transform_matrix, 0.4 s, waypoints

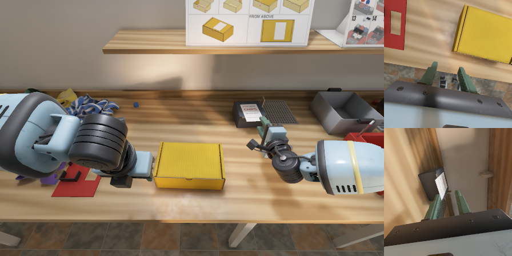R 629 -263 119, 99 3 -16, 16 2 99, 34. L 391 141 161, 25 -1 -97, -4 -100 0, 50. Base. Head 0 46. Camera 166 0 571, 70 0 -71, 0 -100 0
right matrix: -0.028 0.164 0.986 0.629 1.000 0.017 0.026 -0.263 -0.012 0.986 -0.165 0.119; gripper: 0.034
left matrix: 0.967 -0.040 0.253 0.391 -0.038 -0.999 -0.011 0.141 0.253 0.001 -0.967 0.161; gripper: 0.050
base: 0.000 0.000 0.000
head: -0.001 0.795

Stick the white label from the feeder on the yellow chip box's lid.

right matrix: -0.028 0.158 0.987 0.630 1.000 0.017 0.026 -0.262 -0.012 0.987 -0.159 0.102
left matrix: 0.967 -0.040 0.253 0.391 -0.038 -0.999 -0.011 0.141 0.253 0.001 -0.967 0.160
